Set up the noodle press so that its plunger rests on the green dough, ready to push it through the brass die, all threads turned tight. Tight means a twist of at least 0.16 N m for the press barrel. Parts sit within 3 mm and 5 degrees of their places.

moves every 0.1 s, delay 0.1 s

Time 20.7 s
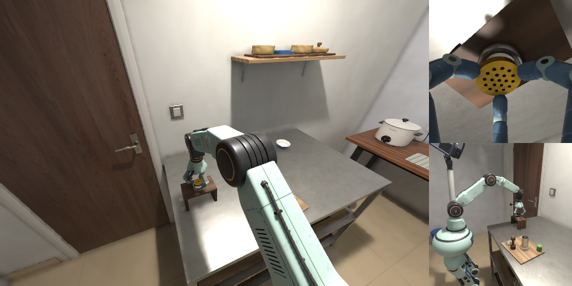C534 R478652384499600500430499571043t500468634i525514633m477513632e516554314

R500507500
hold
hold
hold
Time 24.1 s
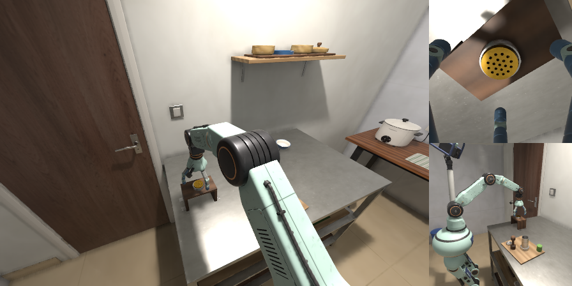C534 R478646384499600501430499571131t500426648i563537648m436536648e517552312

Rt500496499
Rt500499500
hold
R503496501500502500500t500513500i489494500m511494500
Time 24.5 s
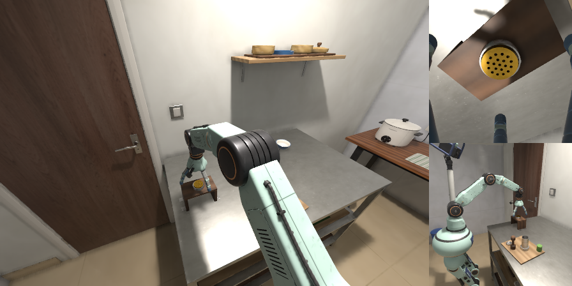C534 R478646384499600501430499571142t500417647i571541647m429541647e517552312

R507487502501505501500
R518486503502510501500t500510499i491495499m509495499
R534494506503516501500t500506499i492495499m509495499
R547502510503520502500t500506500i491494500m510494500
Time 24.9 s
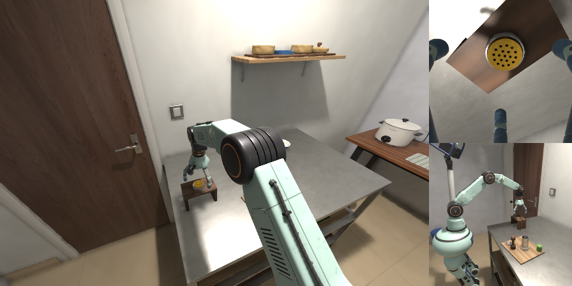C534 R483642385498600502436497577123t500430647i560535647m440535647e520549311

R553505511504523503500t500505500i490494500m510494500
R555505512504525502500t500506500i490494500m511494500
R557505511504525502500t500507500i490494500m510494500
R556505511504525502500t500508500i490494500m510494500
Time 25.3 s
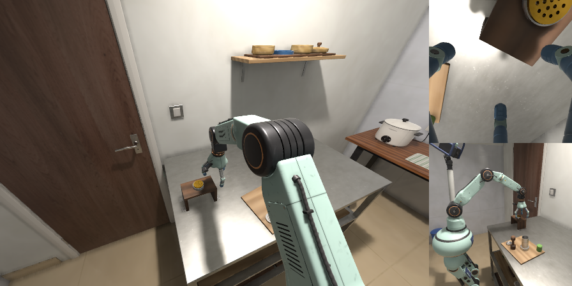C534 R505644390496600509466490594101t500437647i549528647m452528647e530543310

R556505512505526502500t500509500i490494500m510494500
R555505512505526502500t500509500i490494500m509495500
R555505511504526502500t500509500i495498500m504498500
R556505511504526502500t500511500i496498500m504498500
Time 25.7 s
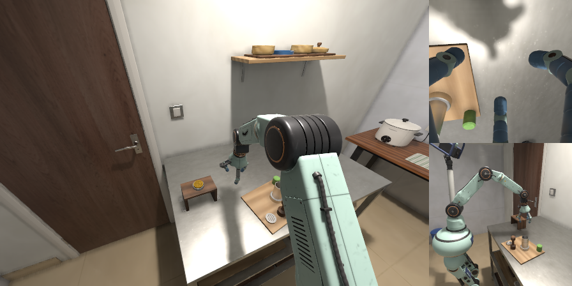C534 R530646396497599517505483598075t500448647i537521647m463521647e541541310

R556506511505526502500t500504500i499499500m501499500
R555506511505526502500t500503500i493496499m507496499
R554505511505525502500t500505500i499499500m501499500
R555505512506526502500
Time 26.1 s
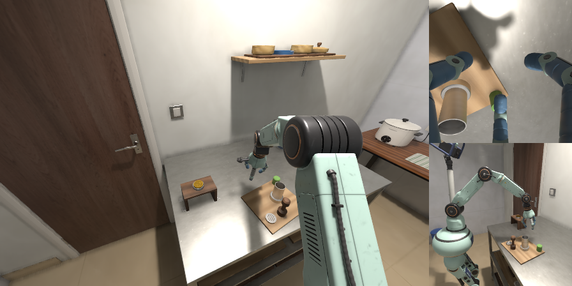C534 R554648401501597524544478587064t500456647i533519647m467519647e551542312

R555505512506526502500t500502500i499500500m501500500
R551505511505523502500t500502500i501501500m499501500
R546504509505520502500t500501500
R536503507504516501500
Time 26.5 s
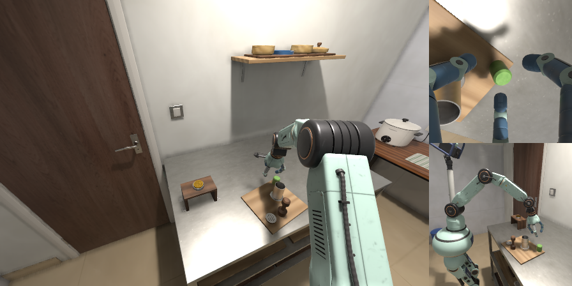C534 R578650406507595530574475563059t500461647i532518647m468518647e560546315

R525502506503512500500
R514502503502507500500
R505500501
hold
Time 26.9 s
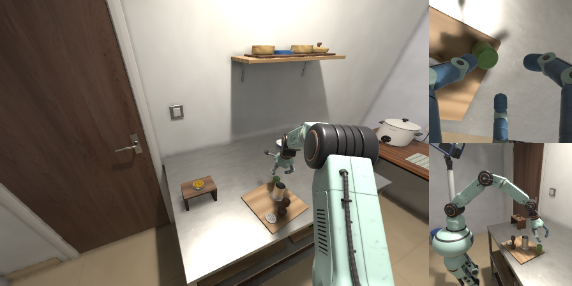C534 R591652409511594532585474546060t500462647i533519647m467519647e565549316

R500500500
hold
R500505500
R499512500
R499521499
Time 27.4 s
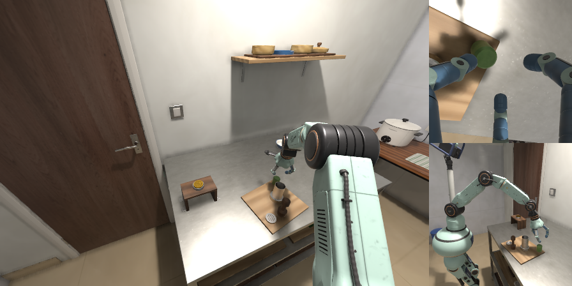C534 R591653409511594533585474546060t500462647i533519647m467519647e565550317

R500528499
R500528499
R500524498
R500518499
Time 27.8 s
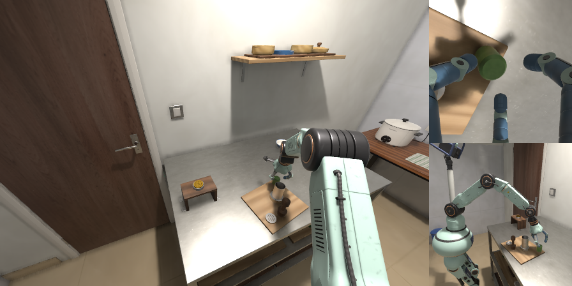C534 R591663409511594532585474546060t500462647i533519647m467519647e566554320

R500512499
R500507500
hold
hold
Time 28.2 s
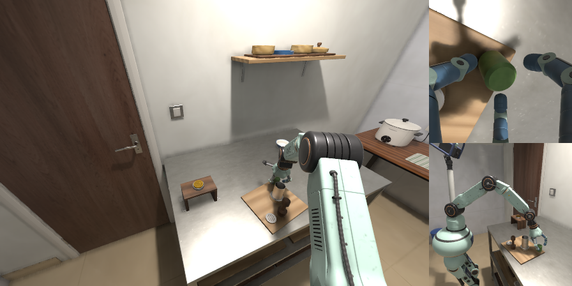C534 R591669408511594533585474546060t500462647i533519647m467519647e566557322

hold
Rt500505500i496498500m504497500
hold
Rt500505500i496498500m504498500
Rt500505500i496497500m504498500
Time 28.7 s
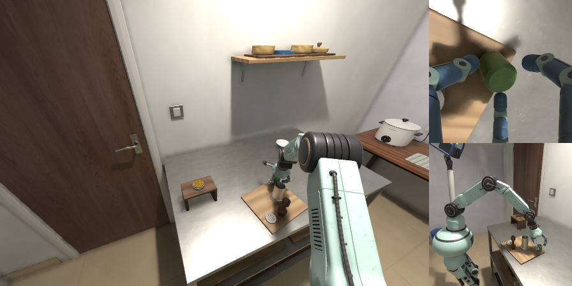C534 R591669408511594533585474546054t500466647i530518647m470517647e566557322

Rt500505500i496497500m504498500
Rt500505500i496497500m504498500
Rt500505500i496498500m504498500
Rt500505500i496498500m504498500
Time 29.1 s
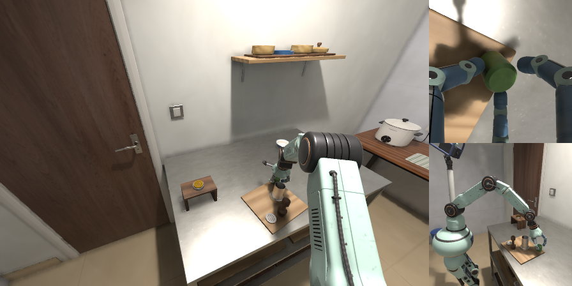C534 R591669408511594533585474546043t500472647i526515647m474515646e566557322

Rt500505500i496498500m504498500
Rt500501500i499500500m500499500
Rt500504498i495497498m505497498
Rt500506497i493496497m507495497
R499495500
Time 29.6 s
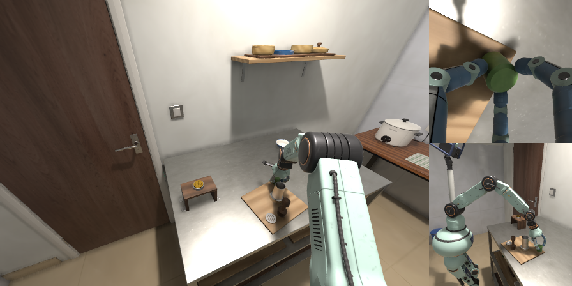C534 R591669408511594533585474546037t500475647i523514647m477514647e567557322

R496485499t500506498i493496497m508496497
R486479498500497500500
R470479496499494500500
R457482494499492500500
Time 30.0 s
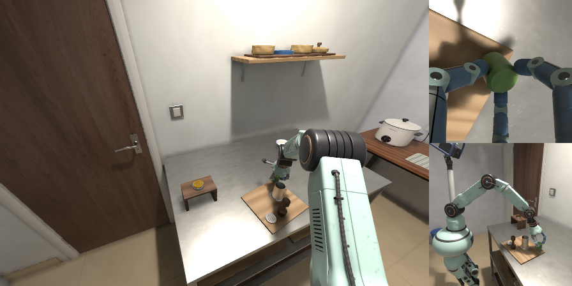C534 R586663408510594533583474549035t500476646i522513646m478513646e563551318

R449484493500490500500
R447486493500489500500
R446486493500489500500
R446485493500488501500
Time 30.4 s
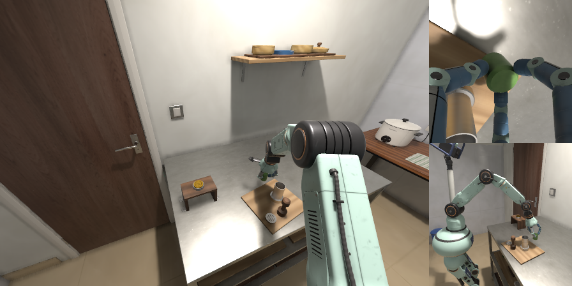C534 R564656405506594534575473561034t500476646i522513646m478513646e553544313

R447485493499488501500
R446486492499488500500m506495498
R446486493500488500500
R447486493500488501500
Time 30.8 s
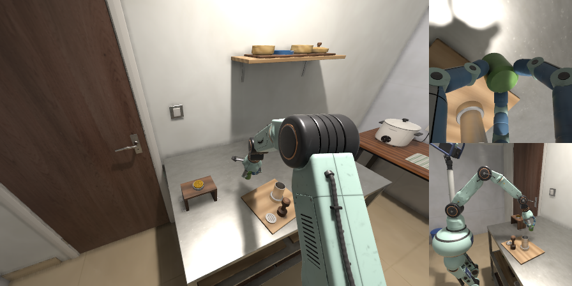C534 R539649401500594534562473574034t500476646i522513646m479513646e543539309

R446486493500488501500
R446485493500488501500
R447485493500488501500
R446486493499488500500
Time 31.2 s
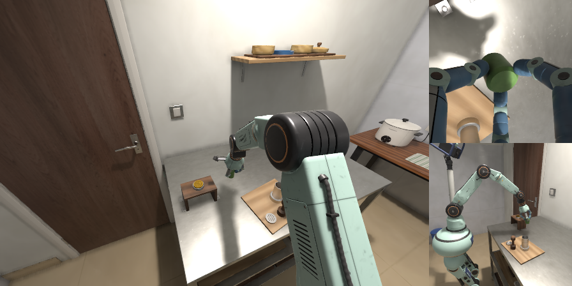C534 R518644398494594534550473582033t500476646i522513646m479512646e537537306

R446486493499488500500
R449487493500489501500
R456488494500490501500
R466491495500492501500
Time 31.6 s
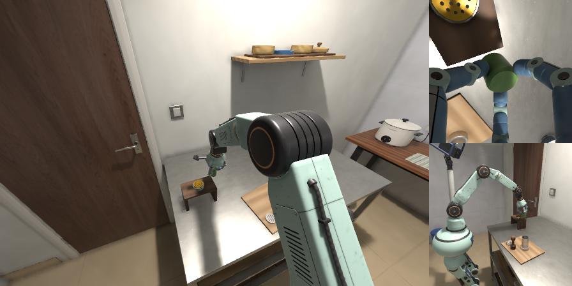C534 R495638395488594532534474590033t500476646i522513646m479512646e529537303

R476494497500495501500i495496498
R486496499500497500500
R495498500
hold
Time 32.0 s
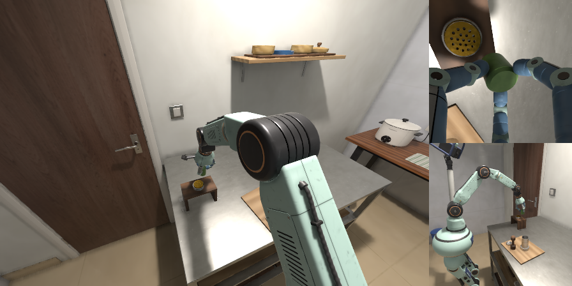C534 R483635393485594531526474593033t500476646i522512646m479512646e525538303

R500500500500500501500
R500499500
hold
R498500494500499500500
